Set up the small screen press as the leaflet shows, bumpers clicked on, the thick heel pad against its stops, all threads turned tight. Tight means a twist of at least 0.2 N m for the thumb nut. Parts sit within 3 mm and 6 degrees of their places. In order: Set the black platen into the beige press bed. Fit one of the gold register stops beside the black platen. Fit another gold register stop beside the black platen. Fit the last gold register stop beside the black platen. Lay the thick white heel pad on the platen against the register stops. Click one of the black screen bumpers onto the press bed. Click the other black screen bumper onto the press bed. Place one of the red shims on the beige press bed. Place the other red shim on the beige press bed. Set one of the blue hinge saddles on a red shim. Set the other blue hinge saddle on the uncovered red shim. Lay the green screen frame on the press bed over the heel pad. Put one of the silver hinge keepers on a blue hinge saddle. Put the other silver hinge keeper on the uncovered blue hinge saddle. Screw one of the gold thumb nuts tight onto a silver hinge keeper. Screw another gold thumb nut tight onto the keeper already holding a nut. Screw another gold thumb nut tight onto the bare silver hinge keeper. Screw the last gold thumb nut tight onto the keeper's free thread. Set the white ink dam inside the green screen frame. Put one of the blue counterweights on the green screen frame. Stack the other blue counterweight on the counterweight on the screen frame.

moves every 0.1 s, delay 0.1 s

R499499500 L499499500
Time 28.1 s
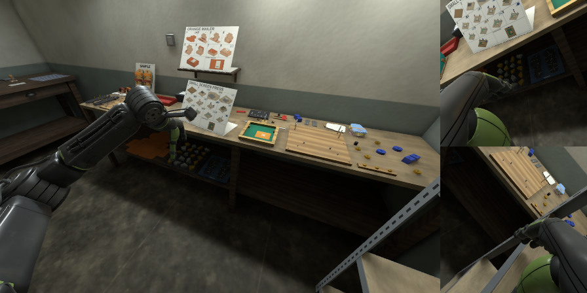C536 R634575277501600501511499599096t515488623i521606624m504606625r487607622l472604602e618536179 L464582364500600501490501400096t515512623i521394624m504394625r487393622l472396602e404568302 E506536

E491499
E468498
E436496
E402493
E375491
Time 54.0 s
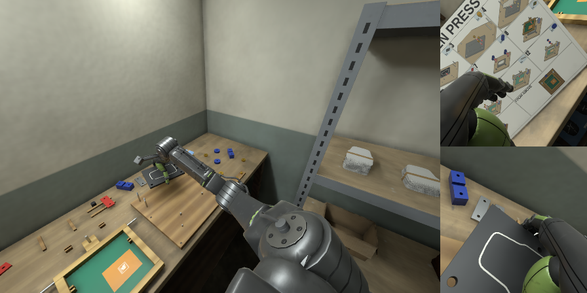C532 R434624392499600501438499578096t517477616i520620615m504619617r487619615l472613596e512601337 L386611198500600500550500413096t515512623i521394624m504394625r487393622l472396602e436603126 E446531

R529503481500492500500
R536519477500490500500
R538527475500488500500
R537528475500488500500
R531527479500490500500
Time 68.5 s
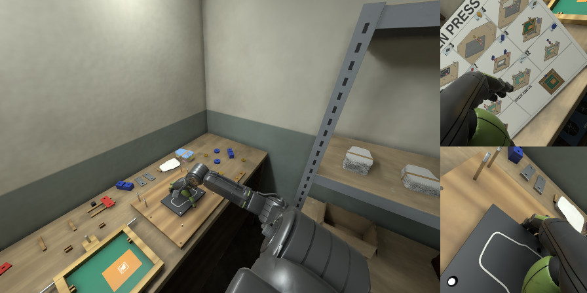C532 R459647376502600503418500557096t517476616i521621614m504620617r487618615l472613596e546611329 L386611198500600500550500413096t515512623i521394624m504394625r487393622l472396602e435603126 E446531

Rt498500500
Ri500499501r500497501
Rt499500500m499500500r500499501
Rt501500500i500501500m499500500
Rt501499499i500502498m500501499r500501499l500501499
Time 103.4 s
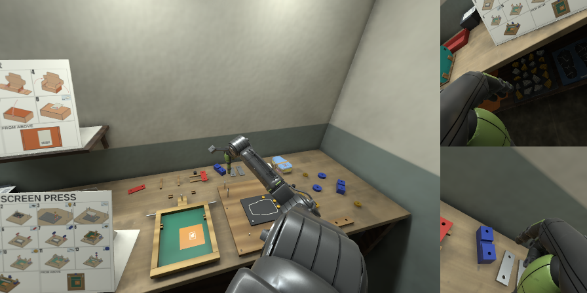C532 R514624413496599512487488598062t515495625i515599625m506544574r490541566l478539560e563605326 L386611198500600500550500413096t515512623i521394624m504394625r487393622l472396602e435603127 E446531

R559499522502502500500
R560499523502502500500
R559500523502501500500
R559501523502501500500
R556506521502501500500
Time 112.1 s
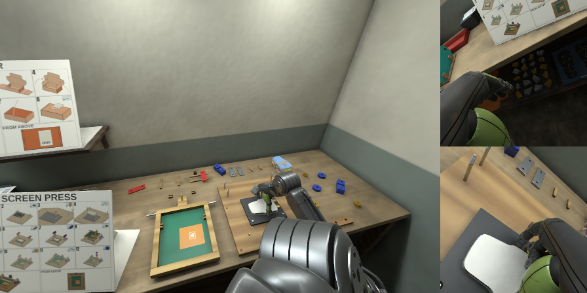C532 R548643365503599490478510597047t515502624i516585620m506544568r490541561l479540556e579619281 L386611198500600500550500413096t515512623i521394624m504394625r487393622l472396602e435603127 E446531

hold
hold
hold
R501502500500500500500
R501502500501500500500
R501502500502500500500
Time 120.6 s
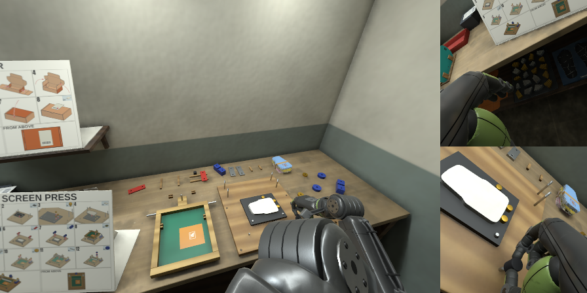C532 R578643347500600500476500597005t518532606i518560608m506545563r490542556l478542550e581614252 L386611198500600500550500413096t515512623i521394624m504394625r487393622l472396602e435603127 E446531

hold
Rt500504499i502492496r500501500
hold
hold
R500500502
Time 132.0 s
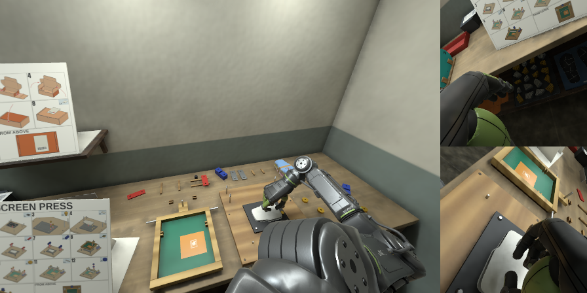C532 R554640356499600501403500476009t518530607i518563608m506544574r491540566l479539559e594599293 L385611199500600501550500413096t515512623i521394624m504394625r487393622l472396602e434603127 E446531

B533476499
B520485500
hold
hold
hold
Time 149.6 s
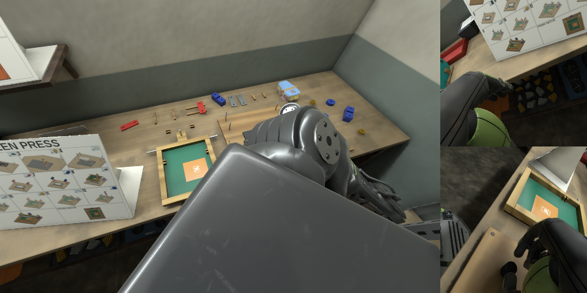C558 R532633318499599485404495471013t518528606i517567608m507543572r490541562l479539557e589596271 L388601198500600500554500416096t515512623i521394624m504394625r487393622l472396602e440593129 E443557

R467471515501510499500t499491500i499509499m500500501r500500502l500500502
R453486522501513499500r500500502
R446496525501515500500i499505500r500500502e481521539
R444499526502516500500e476522539
R443500525502516500500e472520539
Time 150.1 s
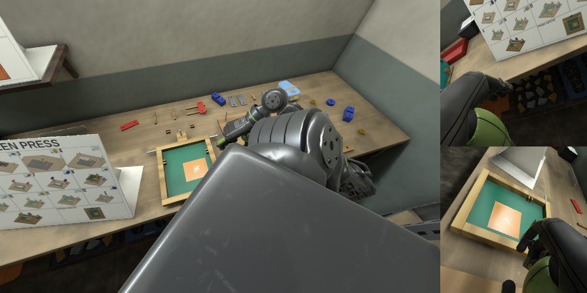C558 R510623327497599487400496492026t517519606i516576607m507543574r490541565l478539559e585601286 L388601198500600500554500416096t515512623i521394624m504394625r487393622l472396602e440593129 E443557

R444500525502516500500e469517540
R444501526503516500500e463515540
R444501526503516499500e460514538
R443500526502516499500e455512536
R443501526502516499500r500499501e450512532
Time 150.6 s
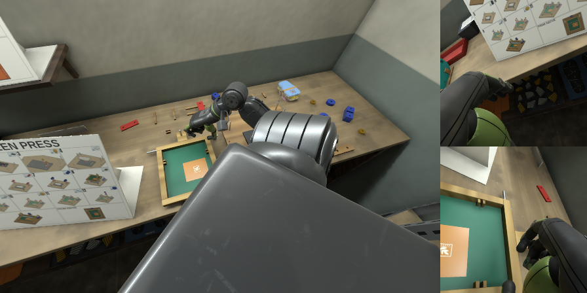C558 R480623340496600492402498521026t517519606i516576608m507543574r490541565l478539560e568610308 L388601198500600500554500416096t515512623i521394624m504394625r487393622l472396602e440593129 E443557

R444501525502516499500e446510527
R443501525502516499500e443508522
R443500525502516499500e440505517
R443501525502515499500e439502512
R443501525502515499500
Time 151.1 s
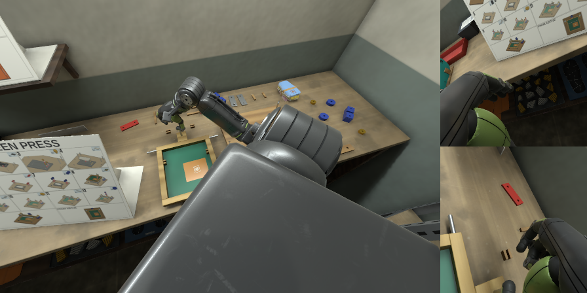C558 R451623354496600496413499548026t517519606i516576608m507543574r490540566l479539560e539614322 L388601198500600500554500416096t515512623i521394624m504394625r487393622l472396602e441593129 E443557

R444501524502516499500
R444500524502516499500
R443500524502515498500
R443501525502515498500
R444503524502515498500
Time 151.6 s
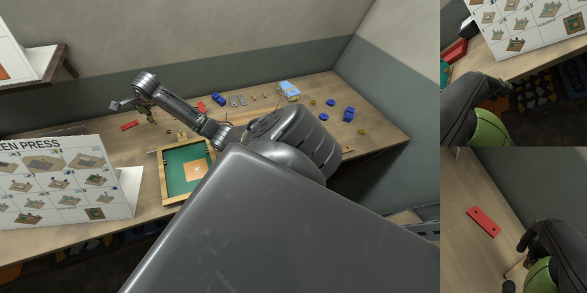C558 R421624367499600499430500571026t517519606i516576608m507543574r490540566l479539560e507609326 L388601198500600500554500416096t515512623i521394624m504394625r487393622l472396602e441593129 E443557

R454516520502513499500
R467530514501509499500
R483534507501505500500
R494528501
R501518499
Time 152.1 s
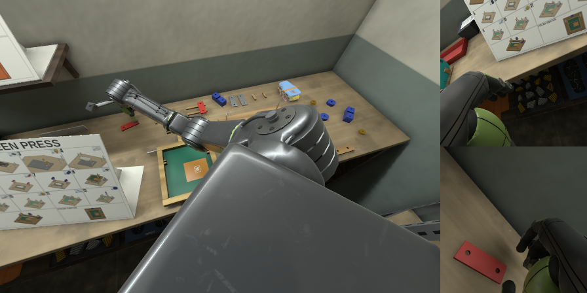C558 R403635376500600500443500582026t517519606i516576608m507543574r490540566l479539560e486599324 L388601197500600500554500416096t515512623i521394624m504394625r487393622l472396602e442593129 E443557

hold
hold
hold
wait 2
R502500499
R503499499
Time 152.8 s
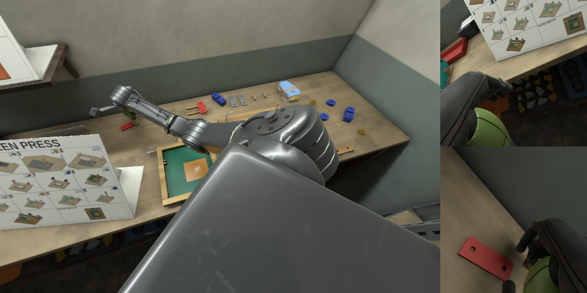C558 R403638375500600501443499582026t517519606i516576608m507543574r490540566l479539560e486600323 L388601197500600500554500416096t515512623i521394624m504394625r487393622l472396602e441593129 E443557

hold
hold
hold
R500506500
R500512500
R500515500
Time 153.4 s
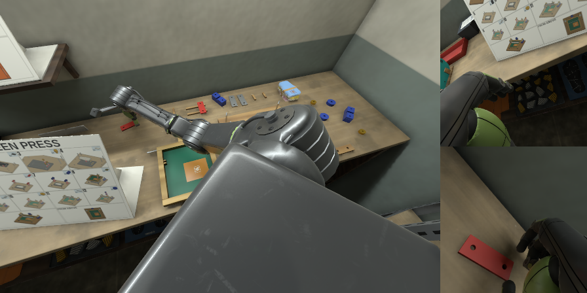C558 R403639375500600501443499582026t517519606i516576608m507543574r490540566l479539560e486600323 L388601197500600500554500416096t515512623i521394624m504394625r487393622l472396602e441593129 E443557

R500512501500499500500
R501507501
hold
hold
Rt501506500i501494500
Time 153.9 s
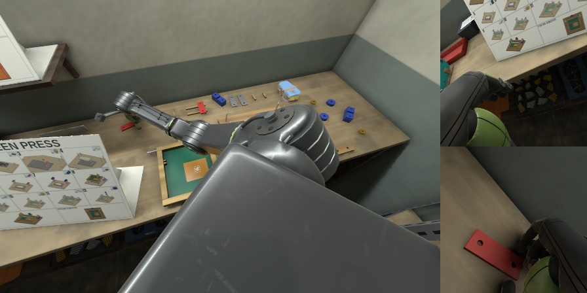C558 R402644375500600501442500582026t517519606i516575607m507543574r490540566l479539560e486601322 L388601197500600500554500416096t515512623i521394624m504394625r487393622l472396602e441593129 E443557

Rt501512500i502488500
R501501500i502488500
Ri500495500
Rt499496499i500499499r500500499
Rt500501498i501494497m500500498r500500497l500500498
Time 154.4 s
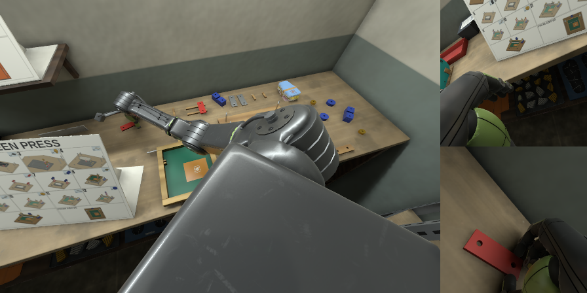C558 R402644375500600501442499582014t517526607i517567608m507543574r490540566l479539560e486601322 L388601198500600500554500416096t515512623i521394624m504394625r487393622l472396602e441593129 E443557

Rt500506496i502490495m500500497l501500497
Rt501509497m500500497r500500497
Rt501512496i502487495m500500497r500500497l501501497
Rm500500497r500500497
Rm500500497r500500497l500500498
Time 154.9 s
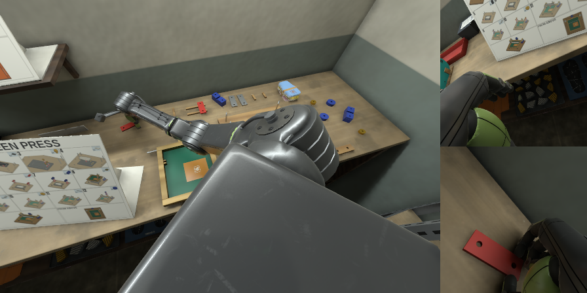C558 R402644375500600501442500582015t517525606i518566607m507544570r491540562l479540556e486601322 L388601198500600500554500416096t515512623i521394624m504394625r487393622l472396602e441593129 E443557

Rm500500497r500500497l500500498
hold
R501499500m500500497r499501498l500501498
R501492500
R502481501
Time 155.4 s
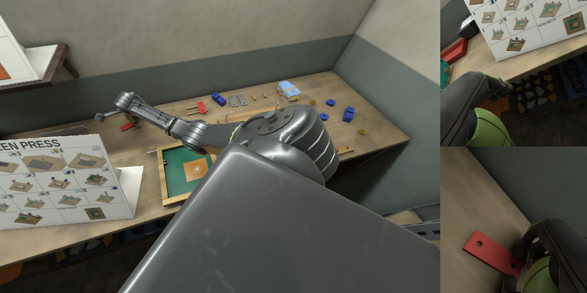C558 R402644375501600500442500582014t517525607i518566608m507544565r490540558l479540553e486601322 L388601198500600500554500416096t515512623i521394624m504394625r487393622l472396602e441593129 E443557

R504466501500499500500m500501498r500501499l500501499e503495510
R509457500500497500500e508495514
R525461500500491500500
R542472500499485500500r500501499
R553484500499482500500
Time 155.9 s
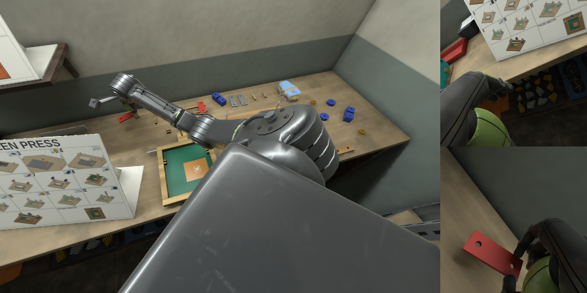C558 R410627375500600501435500576015t518525607i517566608m507545563r490541557l478542552e491600327 L388601197500600500554500416096t515512623i521394624m504394625r487393622l472396602e441593129 E443557

R557491500499481500500
R557494500499481500500r500501499l500500499e560504516
R557494500499481500500
R558495500499481500500
R558495500499481500500
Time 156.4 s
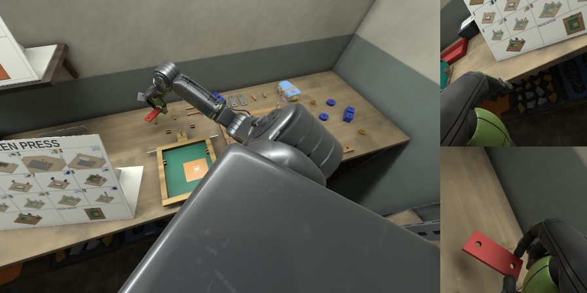C558 R438622375500600501413500550015t518525607i517566608m507545563r490543556l478542551e520605335 L388601197500600500554500416096t515512623i521394624m504394625r487393622l472396602e441593129 E443557

R558494500500481500500
R557493500499481500500
R557493500499481500500
R557493500499481500500e543489493
R557494500500481500500
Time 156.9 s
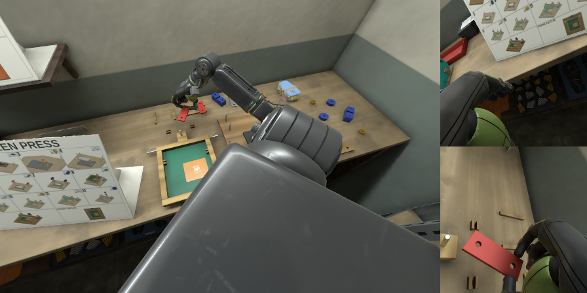C558 R468620375500600501401500517015t518525607i517566608m507545563r490543556l478542551e549600336 L388601197500600500554500416096t515512623i521394624m504394625r487393622l472396602e441593129 E443557

R556494500500481500500
R557494500499481500500
R556495501499482500500
R553501501500483499500
R546507500500485499500
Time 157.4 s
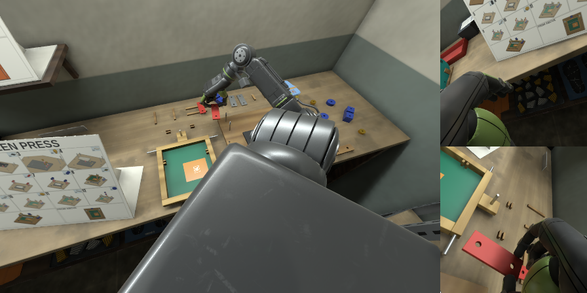C558 R498617374500600501402500483015t518525607i517566608m507545563r490543556l478542551e566595330 L388601197500600500554500416096t515512623i521394624m504394625r487393622l472396602e440593129 E443557

R528514500499490500500
R511517501
R503512501
R501504500500500499500
R500500500
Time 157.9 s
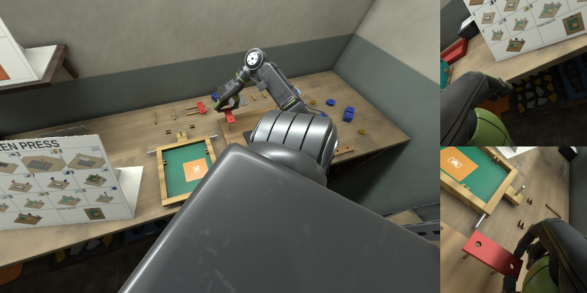C558 R508623374500600500404500471015t518525607i517566608m507545563r490543556l478542551e570596326 L388601197500600500554500416096t515512623i521394624m504394625r487393622l472396602e440593129 E443557

hold
hold
hold
R499499500
R498499500
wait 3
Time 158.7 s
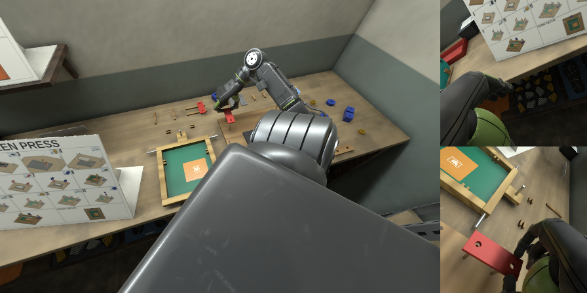C558 R508623375500600500404500471015t518525607i517566608m507545563r490543556l478542551e570595326 L388601197500600500554500416096t515512623i521394624m504394625r487393622l472396602e440593129 E443557

R499500500499500499500
R499501500498499499500
R498502501497499498500
R497502501497499498500
R498502500498499498500
R499504500
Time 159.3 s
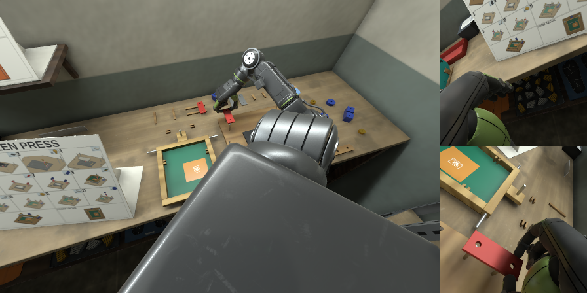C558 R507624375503600497405501470015t518525607i517566608m507545563r490543556l478542551e569594329 L388601197500600500554500416096t515512623i521394624m504394625r487393622l472396602e440593129 E443557

R500505500
R500505499
R500505499
R500504500
R499504500
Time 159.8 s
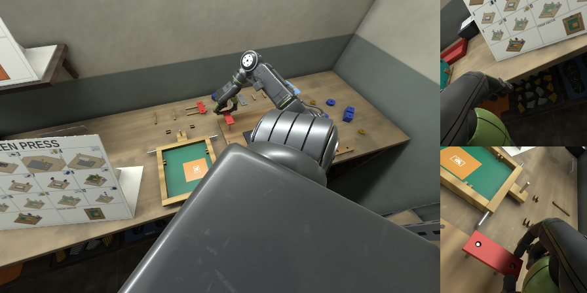C558 R507627375504600496405502469015t518525607i517566608m507545563r490543556l478542551e569595328 L388601197500600500554500416096t515512623i521394624m504394625r487393622l472396602e440593129 E443557

R499505500
R500505500
R500504500
R500504499
R500505499
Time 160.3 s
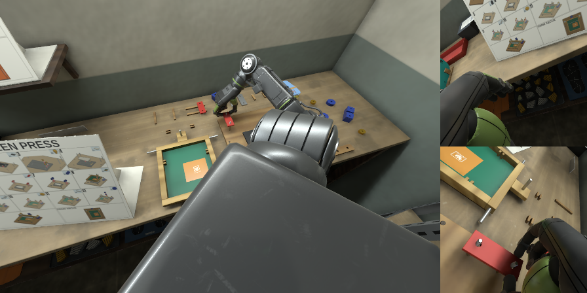C558 R507630375504600496405502469015t518525607i517566608m507545563r490543556l478542551e568595328 L388601197500600500554500416096t515512623i521394624m504394625r487393622l472396602e440593129 E443557

R500505500
R500505500
R499504500
R499504500
R500504500
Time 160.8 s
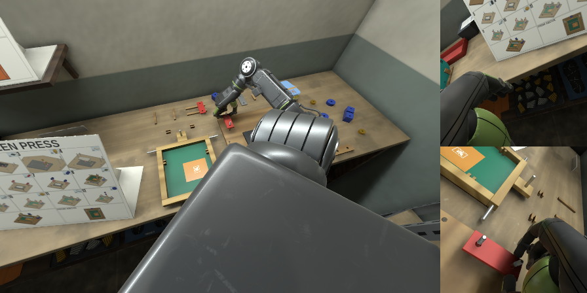C558 R507633375504600496405502469015t518525607i517566608m507545563r490543556l478542551e568596327 L388601197500600500554500416096t515512623i521394624m504394625r487393622l472396602e440593129 E443557

R500505500
R500505500
R499504500
R499504499
R500505499
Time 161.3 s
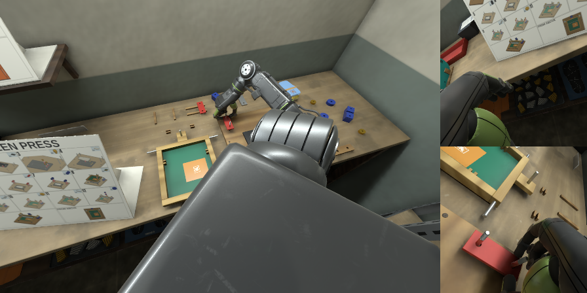C558 R507636375504600496405502469015t518525607i517566608m507545563r490543556l478542551e568597327 L388601197500600500554500416096t515512623i521394624m504394625r487393622l472396602e440593129 E443557

R500505500
R500504500
R500504500
R500505500
hold
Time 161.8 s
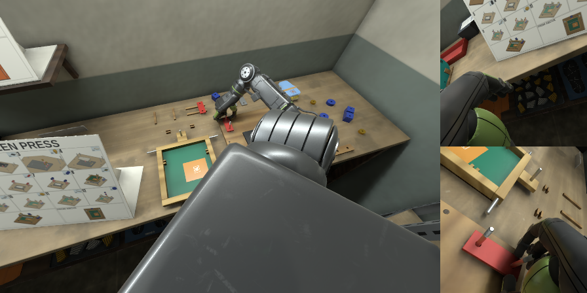C558 R507639375504600496405502469015t518525607i517566608m507545563r490543556l478542551e567598326 L388601197500600500554500416096t515512623i521394624m504394625r487393622l472396602e440593129 E443557

R499501500
hold
hold
hold
Rt500506497i501493498
Rt499500500i500499500
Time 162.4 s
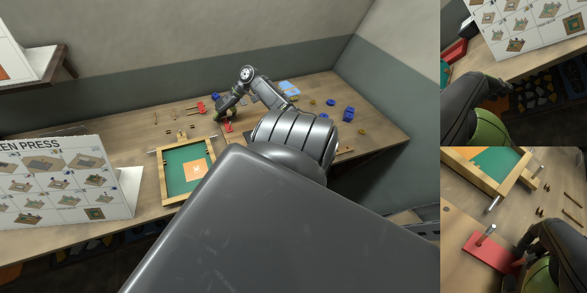C558 R507640375504600496405502469015t518525607i517566608m507545563r490543556l478542551e567598326 L388601197500600500554500416096t515512623i521394624m504394625r487393622l472396602e440593129 E443557

Rt500498500i500502500
R500499500t500496500i500503499
hold
Rt500499500i500502500m500500502r500499502l500499501
R500495500t499497499i499505500m500499506r500497503
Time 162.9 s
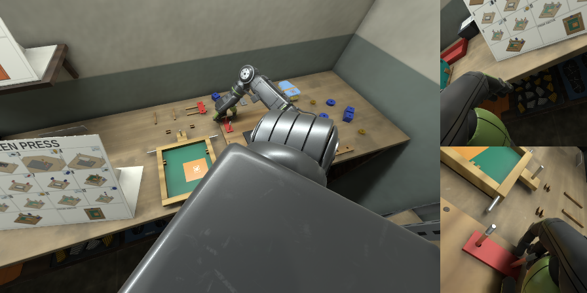C558 R507640375504600496405502469020t518522607i517569607m507545563r490543556l478542551e567598326 L388601197500600500554500416096t515512623i521394624m504394625r487393622l472396602e440593129 E443557

R500487500i499505500r500498506l500499504
R499475500m500500506r500499504
R499462500m500500506r500500503l501499506
R493461506500500501500t500499500i500502500r500501504
R482469518502500501500l501499504
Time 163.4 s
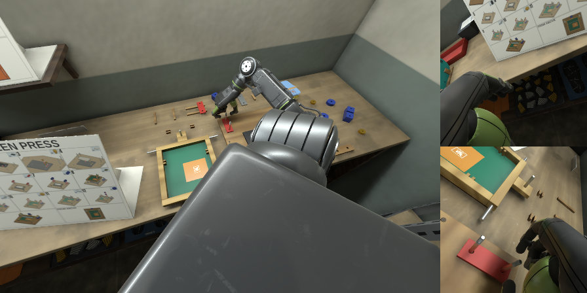C558 R507630375503600496405502469025t517519606i516574607m507544571r490540561l478540555e568595328 L388601197500600500554500416096t515512623i521394624m504394625r487393622l472396602e440593129 E443557

R471485528504500502500r500500502
R465503534505501502500r500500502
R462515537505501502500
R461518537506501502500
R463518535507501503500
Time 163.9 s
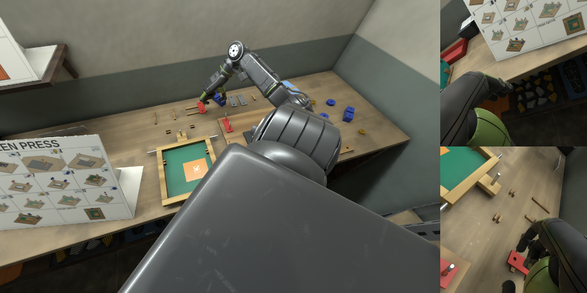C558 R492625390501600502405501470026t517518606i516575608m507544574r490541566l479539559e557590340 L388601197500600500554500416096t515512623i521394624m504394625r487393622l472396602e440593129 E443557

R466518532506500503500
R473516525505500502500
R482514516504500501500
R491511508503500501500
hold
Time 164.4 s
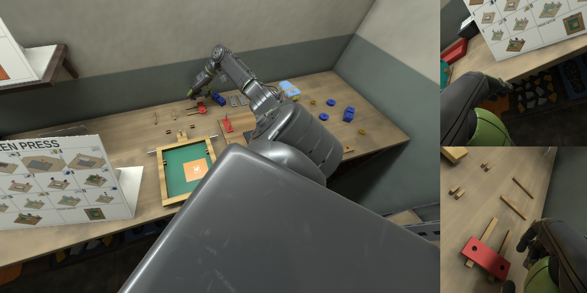C558 R477634405498599511404501471026t517518606i516576608m507544574r490541566l479539559e538589346 L388601197500600500554500416096t515512623i521394624m504394625r487393622l472396602e441593129 E443557

hold
R500499499
hold
R499503499
R499510499
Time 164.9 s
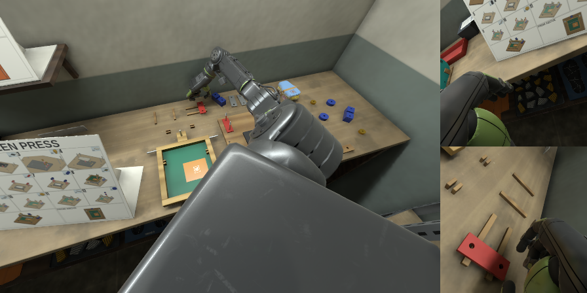C558 R476635406497599512404500470026t517518606i516576608m507544574r490541566l479539559e536590346 L388601197500600500554500416096t515512623i521394624m504394625r487393622l472396602e441593129 E443557

R500515499
R500516499
R500512499501501501500
R500505499
hold
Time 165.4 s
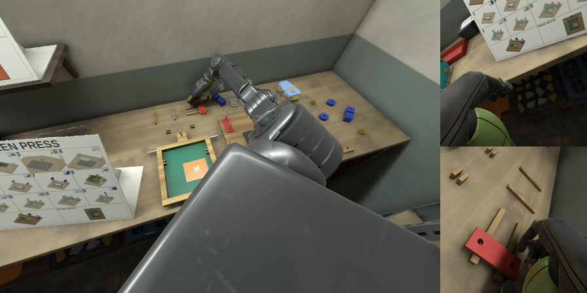C558 R475642405496599512404500471026t517518606i516576608m507544574r490541566l479539559e535592345 L388601197500600500554500416096t515512623i521394624m504394625r487393622l472396602e441593129 E443557

hold
Rt501511500i501488500
hold
Ri501490500
Rt499500500i500500499
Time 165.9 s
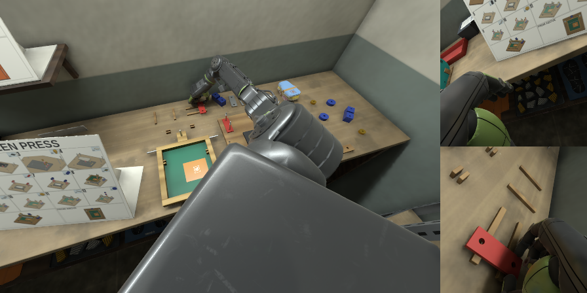C558 R475642406496599513404500471015t517526607i517567608m507544574r490541566l479539559e535592345 L388601197500600500554500416096t515512623i521394624m504394625r487393622l472396602e441593129 E443557

Rt499498498i501495497m500500499r500500499l500500499
Rt500503497i502491495m500500497r500500497l500500497
Rt501508497i502489495l501500497
Rm500500497r500500497
Rt501512496i502487495m500500497r500500497l501501498
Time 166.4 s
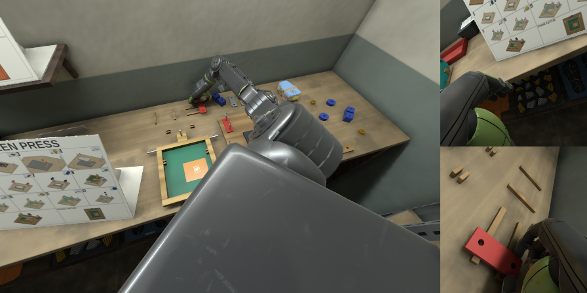C558 R475642406496599513404500471015t517525606i518566607m507544571r490541563l479539557e535592345 L388601197500600500554500416096t515512623i521394624m504394625r487393622l472396602e441593129 E443557

Rm500500497l500500498
Rm500500497r500500497l500500498
Rt500511495m500500497l500500498
Rm500500497r499500497l500501498
R500496499
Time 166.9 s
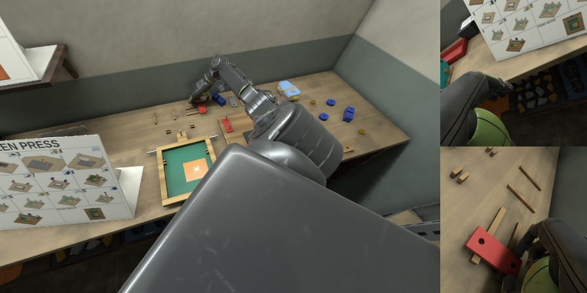C558 R475642406496599513404500471015t518525607i517566608m507544566r491541559l479539554e535592345 L388601197500600500554500416096t515512623i521394624m504394625r487393622l472396602e441593129 E443557

R500489499m500501497r500501498l500501498
R500478500
R500467500
R500459500r499501499l500501499
R500458499
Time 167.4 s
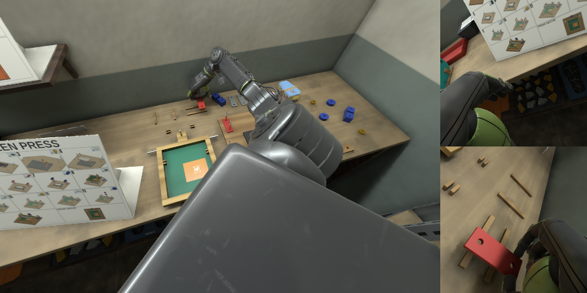C558 R475632406496599513404500471015t518525607i517566608m507545563r490541557l479541551e537590346 L388601197500600500554500416096t515512623i521394624m504394625r487393622l472396602e441593129 E443557

R501464499
R500472499
R500483500
R500493500
hold
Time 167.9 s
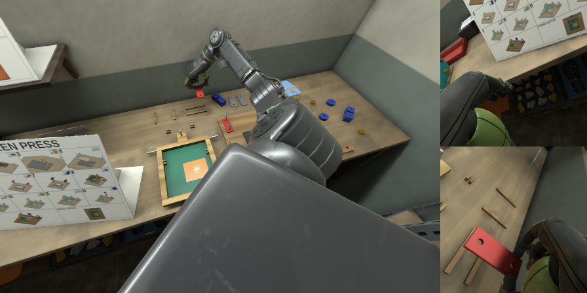C558 R475618406496599513404500471015t518525607i517566608m507545563r490542556l478542551e539585349 L388601197500600500554500416096t515512623i521394624m504394625r487393622l472396602e441593129 E443557

hold
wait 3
R501499498
hold
hold
hold
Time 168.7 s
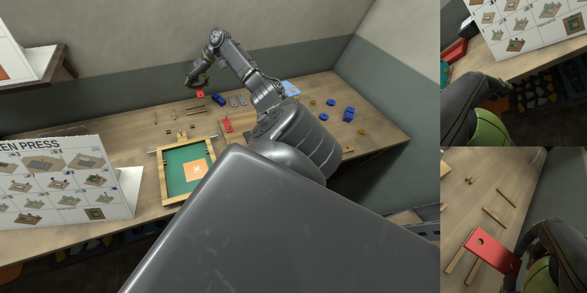C558 R475618405496599513404500471015t518525607i517566608m507545563r490542556l478542551e539585349 L388601197500600500554500416096t515512623i521394624m504394625r487393622l472396602e441593129 E443557

B498497497
B492489487
B484478474
B475468461
B468459452
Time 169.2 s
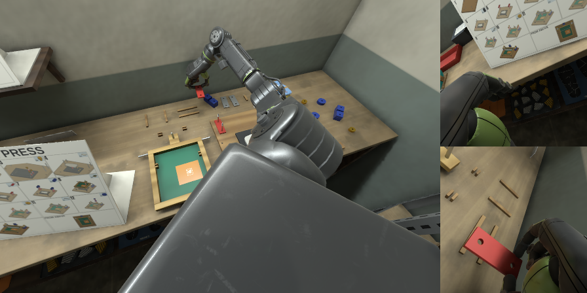C558 R477617406497599513404501471015t518525607i517566608m507545563r490542556l478542551e538585349 L389602198501600500554500416096t515512623i521394624m504394625r487393622l472396602e443594128 E443557

B463454445
B461452442
B462453442
B466457447
B471463455
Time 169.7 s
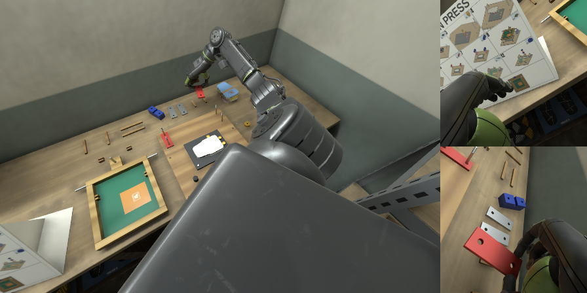C558 R475618405496599512404499471015t518525607i517566608m507545563r490542556l478542551e533585348 L388601197500600500554500416096t515512623i521394624m504394625r487393622l472396602e439593126 E443557

R497498497500499499500 B478472466
B487483480
hold
hold
hold
